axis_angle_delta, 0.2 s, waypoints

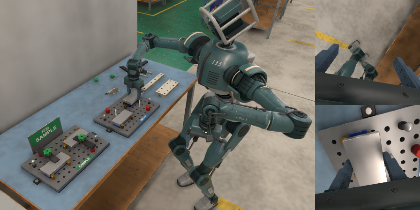R 418 -267 72, -1 0 -100, -53 85 0, 60. L 374 349 195, 0 0 -100, 72 -70 0, 110. Base. Camera 895 896 941, -39 -70 -60, -89 45 5

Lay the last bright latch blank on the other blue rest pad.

right position: -0.1 0.0 -0.5; rotation: 0.47 -0.88 -0.06 0.2; gripper: 5.0
left position: 0.0 0.0 0.0; rotation: -0.49 0.36 -0.79 0.1
base: 0.0 0.0 0.0
